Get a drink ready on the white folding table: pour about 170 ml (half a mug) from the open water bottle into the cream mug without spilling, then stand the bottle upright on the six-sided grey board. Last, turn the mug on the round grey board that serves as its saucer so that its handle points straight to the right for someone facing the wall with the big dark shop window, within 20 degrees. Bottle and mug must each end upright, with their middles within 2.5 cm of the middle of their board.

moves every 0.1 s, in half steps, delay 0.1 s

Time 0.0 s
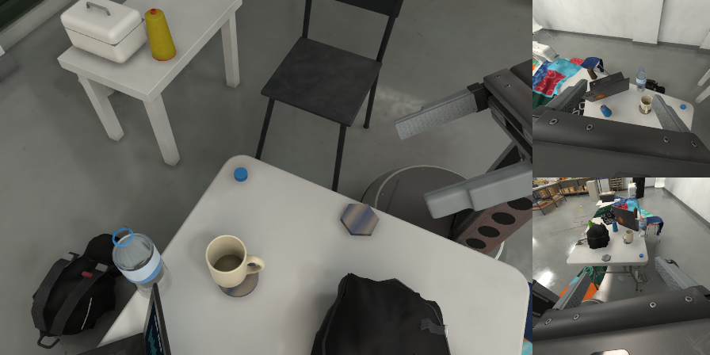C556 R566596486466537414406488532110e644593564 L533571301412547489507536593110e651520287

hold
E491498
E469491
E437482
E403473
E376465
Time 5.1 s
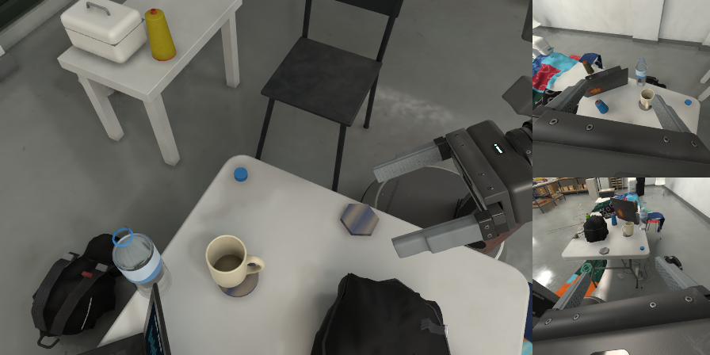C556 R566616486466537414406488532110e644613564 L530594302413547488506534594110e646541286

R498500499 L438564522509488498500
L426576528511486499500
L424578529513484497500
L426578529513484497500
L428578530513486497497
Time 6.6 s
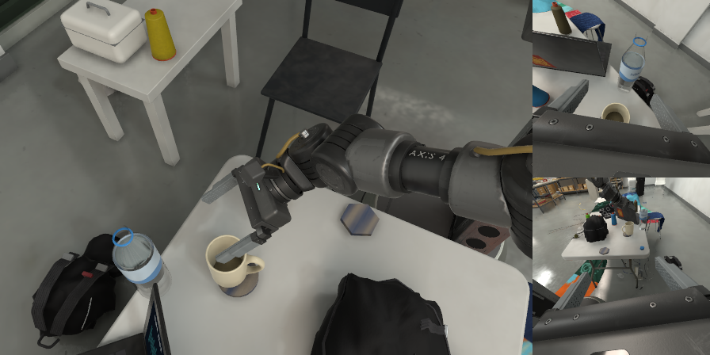C556 R566616486466537414406488532110e644613564 L474652324424558472469504595106e562575296

L451552520509490498500e448530546
L465532513506494500500e466520532
L486518506
hold
hold
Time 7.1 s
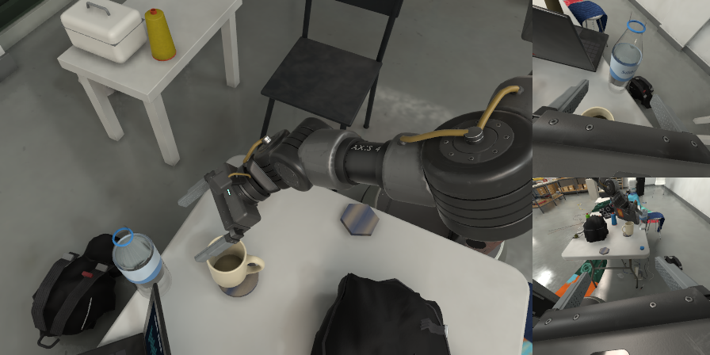C556 R566616486466537414406488532110e644613564 L467660327425560471464500593106e554580304

hold
hold
L489508495
L476520489
L461534485
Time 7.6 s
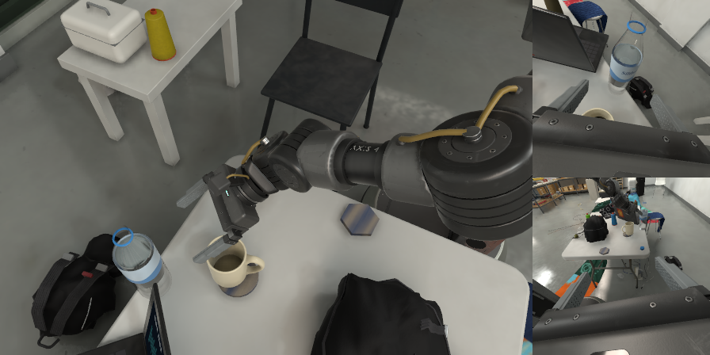C556 R566616486466537414406488532110e644613564 L465661326425560471464500593106e554580304

L449542482500500500496
L442546478
L440548477500500500492
L444546478
L449542480500500500496
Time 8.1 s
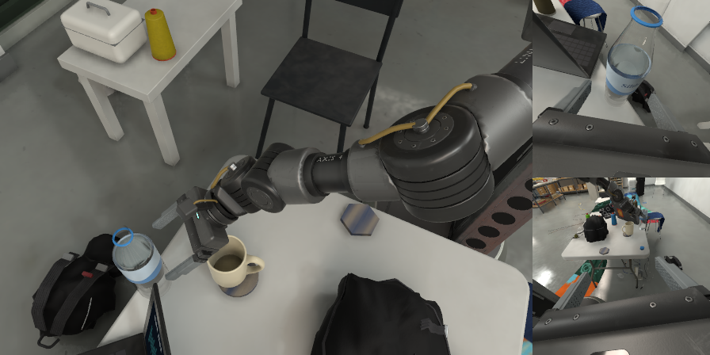C556 R566616486466537414406488532110e644613564 L450674321425560471464500593097e546590316

L453538481
L457534484500500500497
L468526487
L475520491
hold
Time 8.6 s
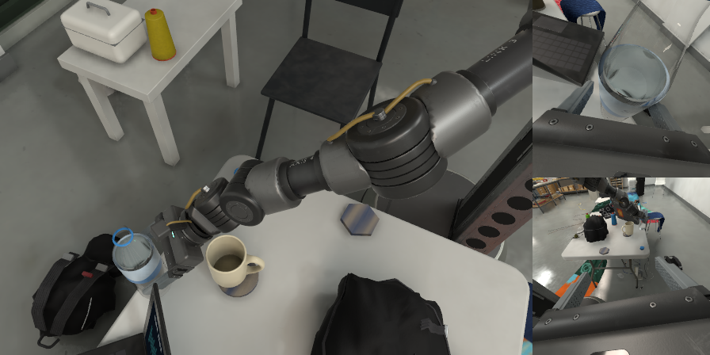C556 R566616486466537414406488532110e644613564 L440682317426560471464500593090e541599328

L496504499
hold
L500500500500500500468
hold
hold
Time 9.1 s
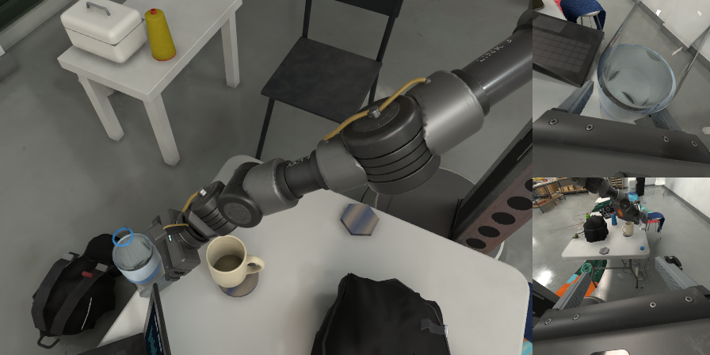C556 R566616486466537414406488532110e644613564 L440682317426560471464500593090e541600329

hold
hold
hold
hold
hold
hold
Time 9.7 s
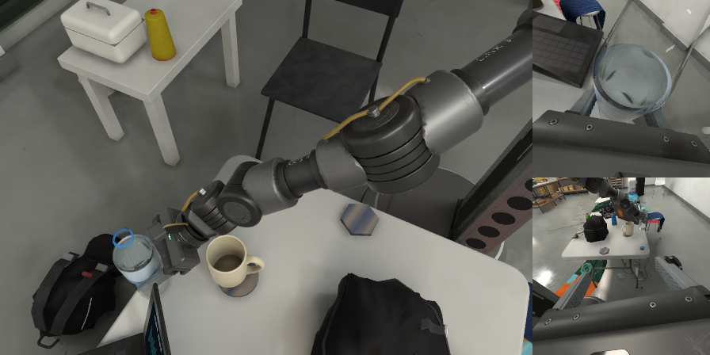C556 R566616486466537414406488532110e644613564 L439682317425560472464500593067e541600329

hold
hold
hold
L501482498500498500494
L504464501500496500500
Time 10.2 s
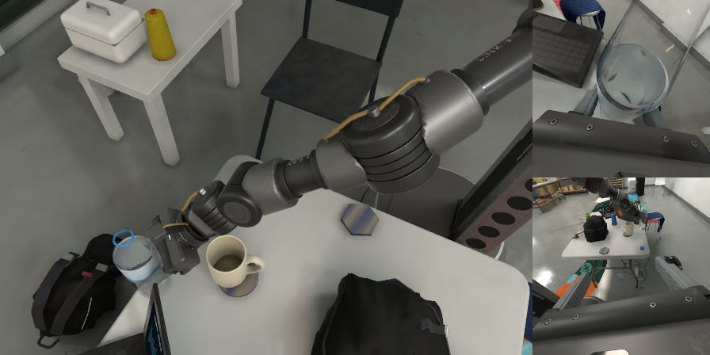C556 R566616486466537414406488532110e644613564 L440682317426561471464500593064e541599328

L514442516499492502500
L534434536499490502500
L552448562499488502500
L564470578499486502500e501480488
L568492585500484500500e494496507
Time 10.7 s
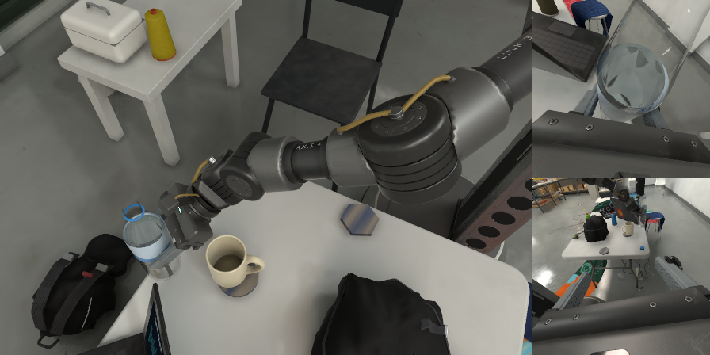C556 R566616486466537414406488532110e644613564 L449671327429560464455501589063e542590320

L568496585502484501500
L567498581502486501500
L562496575499486502500
L548498559499488502500
L532498542499492502500
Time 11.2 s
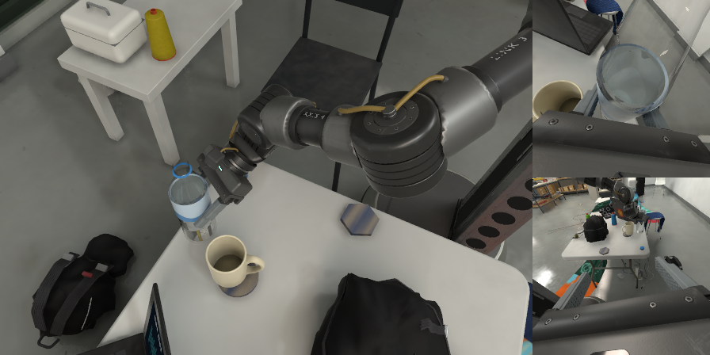C556 R566616486466537414406488532110e644613564 L465671346434560456445500583063e540595326

L517498521
L506498508500498500500
hold
hold
hold
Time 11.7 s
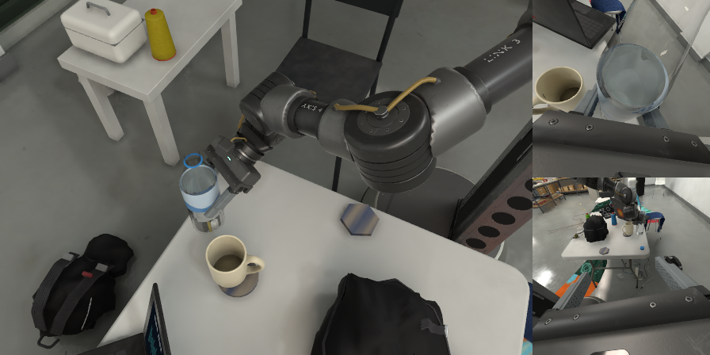C556 R566616486466537414406488532110e644613564 L467672348435561455443500582063e540597328

hold
hold
L503494503
hold
hold
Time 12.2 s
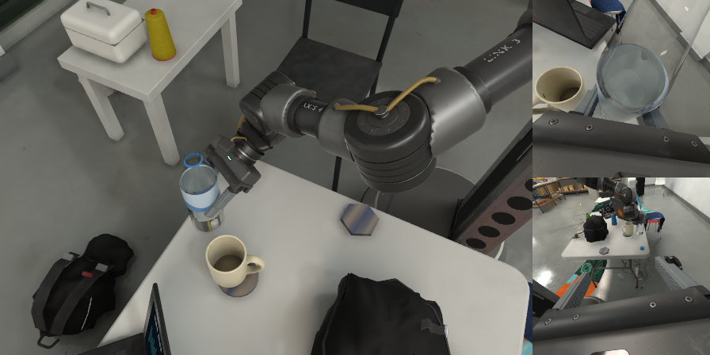C556 R566616486466537414406488532110e644613564 L467671349434561455443500582063e540597328

hold
L502496507505500504500
L503496511514500508500
L500496516524500511500
L495494517531500515500
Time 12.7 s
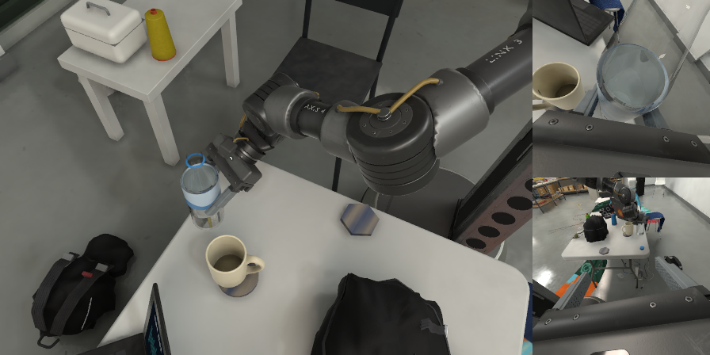C556 R566616486466537414406488532110e644613564 L467672350433561459443493582063e541597327

L495494519533500515500
L495494517533500515500
L495496517533500515500
L495496517535500516500
L497498518536502514500
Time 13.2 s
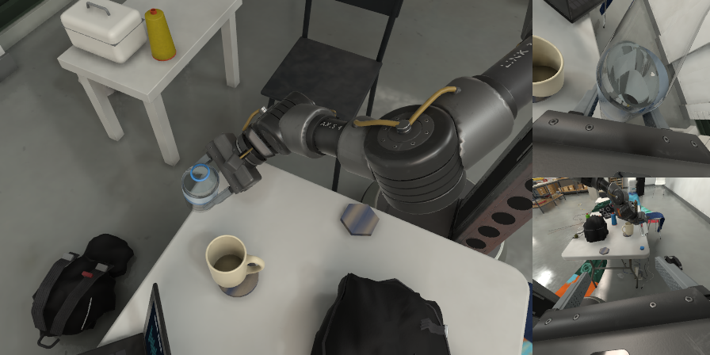C556 R566616486466537414406488532110e644613564 L465672355424562479446459574063e546593317

L496500515535502516500
L496502515535500516500
L496502514533500515500
L497502512533500515500
L499502510535500516500
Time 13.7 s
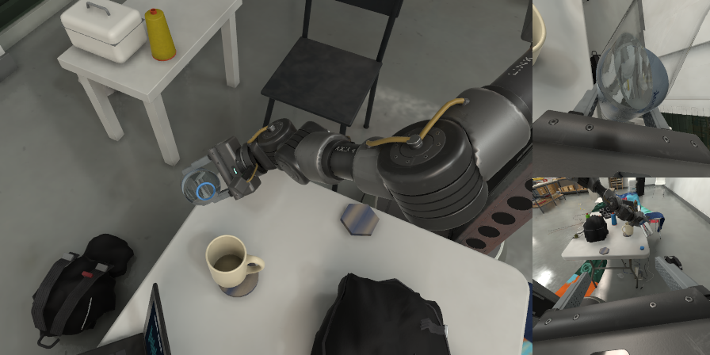C556 R566616486466537414406488532110e644613564 L463673358417555497453433558064e549595313

L500502508535500516500
L500502508535500516500
L500502508533500515500
L500502506535500516500
L498500506535500516500
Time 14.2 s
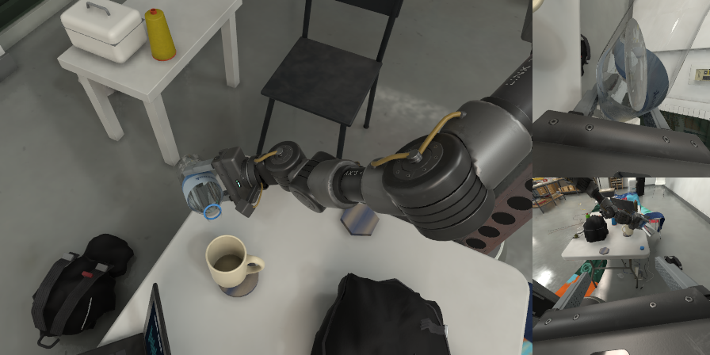C556 R566616486466537414406488532110e644613564 L463675360410542512463413533064e552601313

L498500506533500515500e505526512
L500498506530500512500
L501496504524500511500
L501496504518500509500
L501496502512500508500
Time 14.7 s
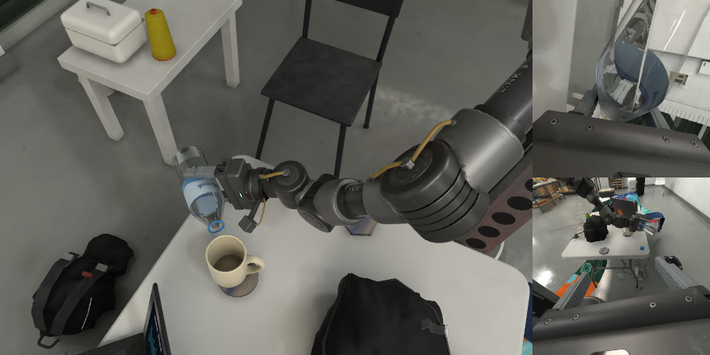C556 R566616486466537414406488532110e644613564 L462675362407529521473405511064e554607316

L501496502511500505500
L499496502507498504500
L501496502507500504500
L501494502507500504500
L501496502505500504500
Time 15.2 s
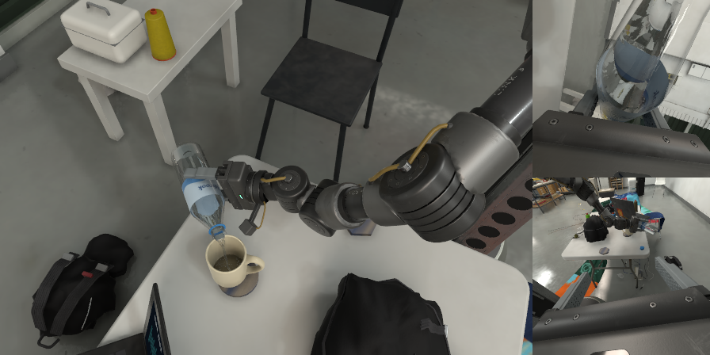C556 R566616486466537414406488532110e644613564 L462675362406525523476403504064e554610317

L499494502505500504500
L502492501505500504500
L502490501506500502500
L501490502506500502500
L501490502505500504500
